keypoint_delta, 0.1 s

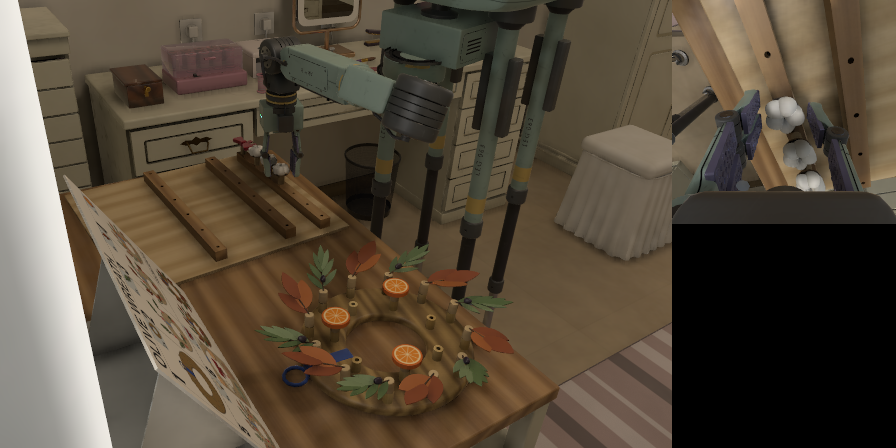R -89 601 1205, 0 100 0, -96 0 -29, 48. Base. Camera 672, 3 52 85, 100 -5 0

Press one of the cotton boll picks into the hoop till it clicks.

R500504500499499500499499500 B500500500
